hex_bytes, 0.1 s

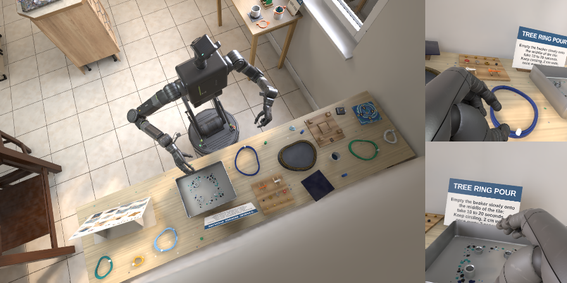R -232 1410 358, 67 72 -19, 18 -41 -90, 96, tips 15 -12 123, 21 106 124, 4 106 125, -13 107 122, -28 104 102. L 194 1420 618, -65 59 -48, -46 19 87, 10, tips 15 -29 124, 16 -64 125, 6 -43 73, -10 -40 66, -21 -39 59. Base. Camera 1588, -7 94 33, 100 7 0

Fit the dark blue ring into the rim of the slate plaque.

8008008008008008000008008008008008008008008008008008008008008008007F27B19187887A88A5DD0800800800800800800800800800800800800800800800800800800
